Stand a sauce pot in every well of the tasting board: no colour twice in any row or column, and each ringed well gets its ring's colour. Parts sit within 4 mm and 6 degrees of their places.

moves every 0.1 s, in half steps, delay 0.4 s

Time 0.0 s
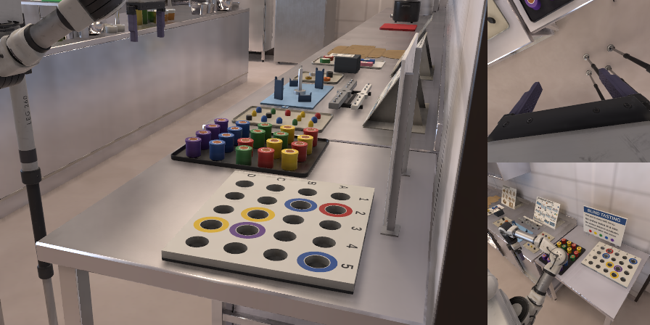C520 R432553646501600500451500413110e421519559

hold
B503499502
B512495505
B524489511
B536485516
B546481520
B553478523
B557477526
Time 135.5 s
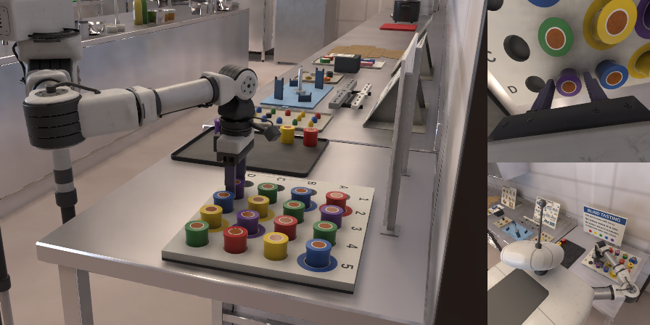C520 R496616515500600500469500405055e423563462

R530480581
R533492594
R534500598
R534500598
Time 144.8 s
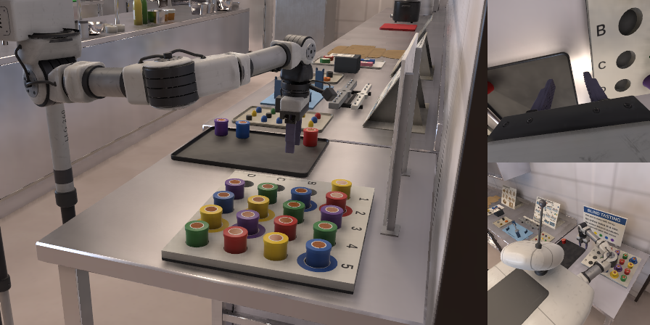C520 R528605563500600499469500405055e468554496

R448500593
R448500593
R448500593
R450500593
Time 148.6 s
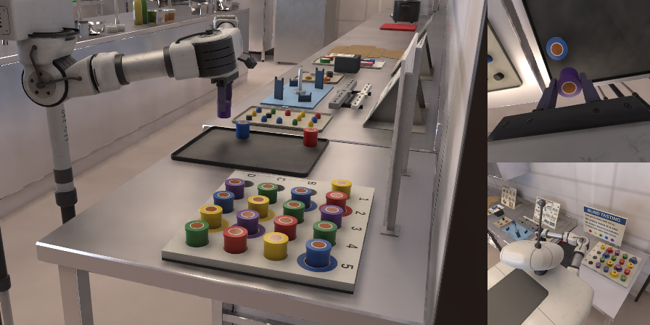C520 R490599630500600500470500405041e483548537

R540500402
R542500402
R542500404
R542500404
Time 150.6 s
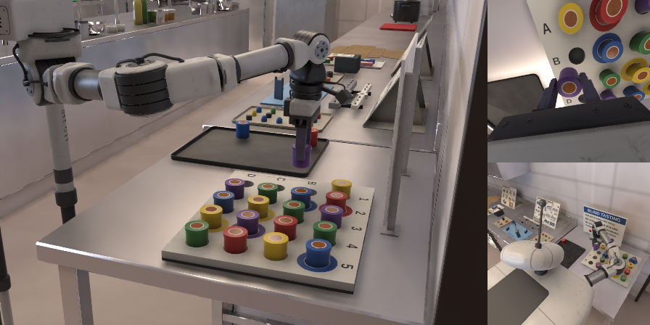C520 R535601525499600500469500405041e456555482

R500510502
hold
hold
hold
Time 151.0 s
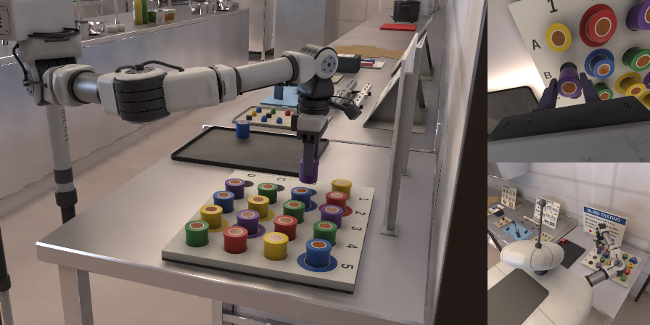C520 R536607521500600500469500405041e456558482

R500516500
R500532500
R500540500
R500536500500500498514
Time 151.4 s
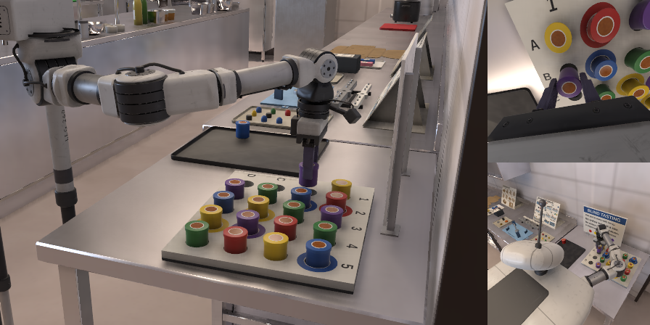C520 R536607521500600500469500405041e456558482

R500522502
hold
hold
hold
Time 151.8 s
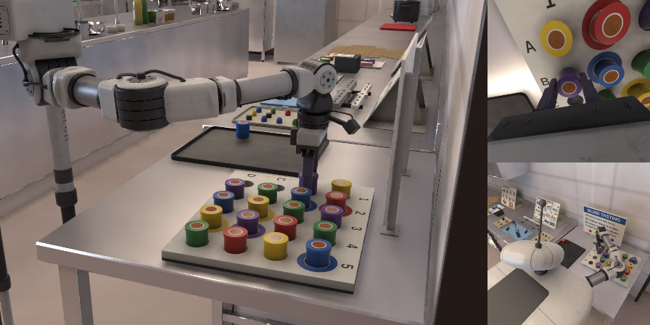C520 R536615521500600500469500405041e456562481

hold
hold
hold
R500474500
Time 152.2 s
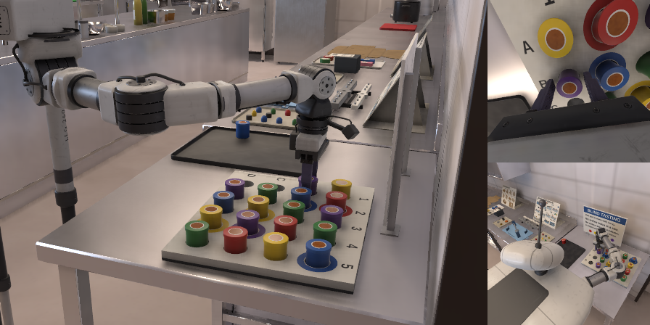C520 R536616521500600500469500405055e455562481

R500452504
R491448531
R482458560
R475474584e518494518
R470490597
R467500603
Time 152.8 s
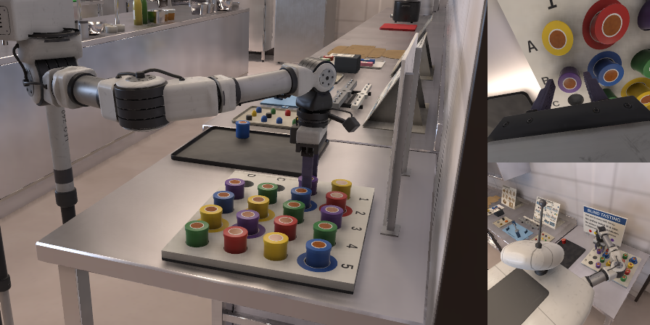C520 R536608524500600500469500405055e456558482

R467500605
R467500603
R469500603
R469500603
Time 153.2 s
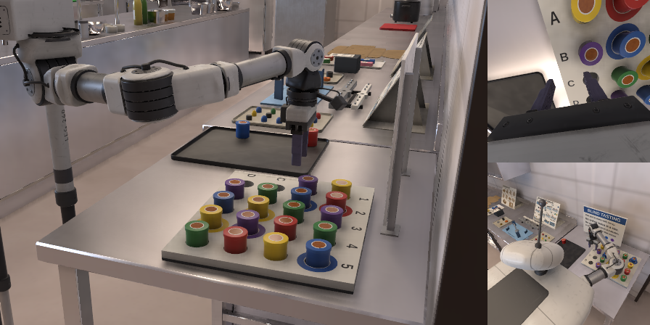C520 R531605541501600500469500405055e460557487

R467500603502500502500
R468498601
R468498601
R469500603
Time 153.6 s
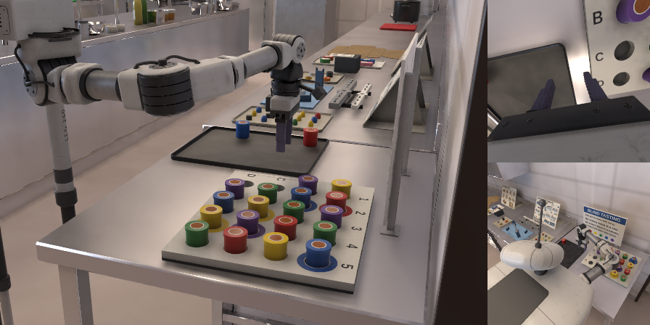C520 R524605564501600500469500405055e468556496

R469500603500500500500
R469500603
R467500603
R467500603
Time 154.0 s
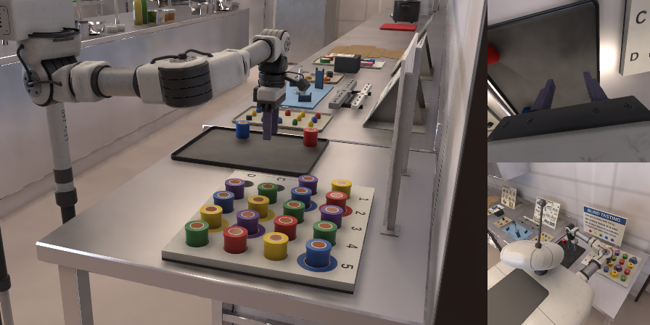C520 R516605586500600500469500405055e475555509

R469500601
R470500595
R473500586
R479500566
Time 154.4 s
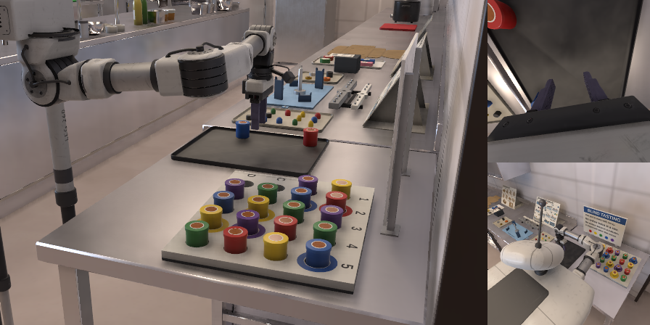C520 R509605612500600500469500405055e482554526

R485502547
R494512523
R497520508
R500516500
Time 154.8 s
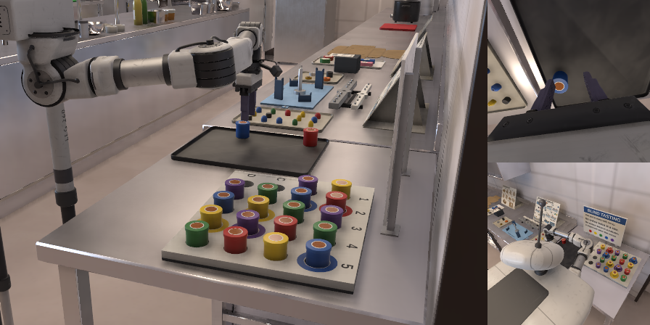C520 R503605629500600500469500405055e484553542

hold
hold
hold
R500528500
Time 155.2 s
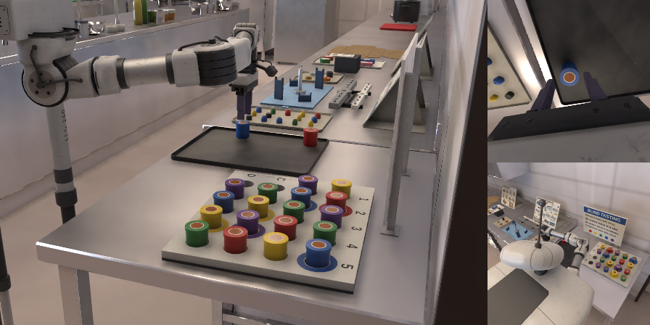C520 R502607633500600500469500405055e484554545

R498552500500500500461
R498544500
R500522500
R498508500
